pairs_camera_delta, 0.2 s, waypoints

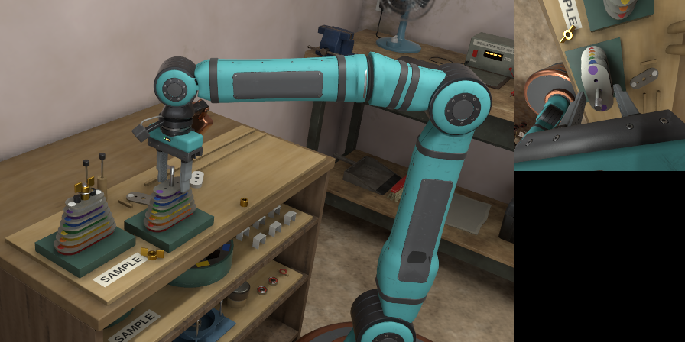R -178 21 1302, -10 88 47, -82 -34 46, 51. Camera 772, 10 -88 -47

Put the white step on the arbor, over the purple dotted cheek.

position x=+6 y=-37 z=-9 rotation rx=+0.2 ry=-1.5 rz=-0.3
